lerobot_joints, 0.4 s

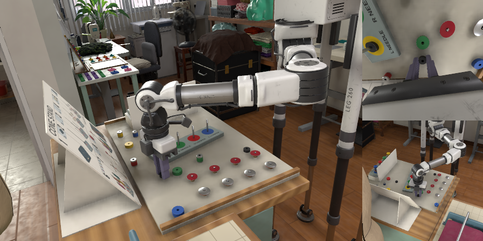R joints -50 93 92 89 87 88 136, 801 54 34, 0 0 -100, -9 100 0, 19. Torso joints 627. Base. Camera 1040 666 501, -41 -80 -44, -86 50 -10
{"j1.pos": -49.9, "j2.pos": 93.1, "j3.pos": 91.7, "j4.pos": 88.9, "j5.pos": 87.0, "j6.pos": 88.3, "j7.pos": 135.8, "grip.pos": 17, "t1.pos": 627.4, "forward.pos": 0.0, "left.pos": 0.0, "turn_left.pos": 0.0}

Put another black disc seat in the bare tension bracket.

{"j1.pos": -51.5, "j2.pos": 96.2, "j3.pos": 88.5, "j4.pos": 100.4, "j5.pos": 83.7, "j6.pos": 90.4, "j7.pos": 126.2, "grip.pos": 0, "t1.pos": 627.4, "forward.pos": -0.1, "left.pos": 0.1, "turn_left.pos": 0.0}
